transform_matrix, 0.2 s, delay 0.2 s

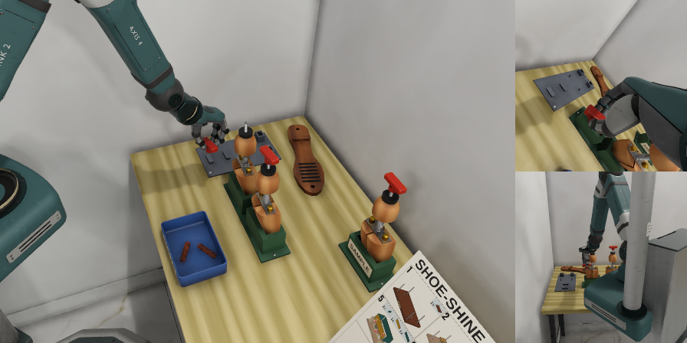R 524 -160 966, 1 2 -100, 92 -38 1, 15, tips 16 31 124, 21 61 125, 4 60 125. Base. Camera -188 -633 1687, 65 31 -69, 46 -89 4
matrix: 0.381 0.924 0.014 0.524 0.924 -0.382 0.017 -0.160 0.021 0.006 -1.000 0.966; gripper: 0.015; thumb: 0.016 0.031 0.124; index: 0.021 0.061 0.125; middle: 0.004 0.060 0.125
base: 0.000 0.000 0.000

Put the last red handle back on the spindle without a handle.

matrix: 0.438 0.899 0.014 0.551 0.898 -0.439 0.017 -0.203 0.022 0.005 -1.000 1.061; gripper: 0.001; thumb: 0.017 0.042 0.120; index: 0.021 0.053 0.122; middle: 0.004 0.055 0.123
